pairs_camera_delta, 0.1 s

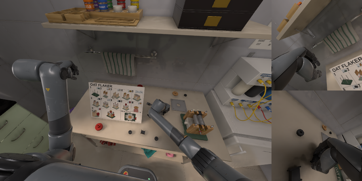R 236 187 809, 15 78 61, 66 -54 52, 23, tips 16 27 124, 25 67 125, 6 66 124, -13 40 64. L -345 -86 536, -5 40 92, 9 91 -39, 14, tips 16 -31 123, 25 -62 124, 6 -62 124, -13 -40 66. Base. Camera 736, 0 -68 -73

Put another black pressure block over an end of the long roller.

R: position x=+0 y=+1 z=+0 rotation rx=-0.1 ry=+0.0 rz=+0.0 grip=-16 thumb thumb_x=+5 thumb_y=+35 thumb_z=-15 index index_x=-1 index_y=-18 index_z=-6 middle middle_x=+0 middle_y=-18 middle_z=-8 ring ring_x=+0 ring_y=+0 ring_z=-3 | L: position x=+0 y=+0 z=+0 grip=+1 thumb thumb_x=+0 thumb_y=+1 thumb_z=+0 index index_x=+0 index_y=+0 index_z=+0 middle middle_x=+0 middle_y=+0 middle_z=+0 ring ring_x=+0 ring_y=+0 ring_z=+0 | base forward=+0 left=+0 turn_left=+0.0
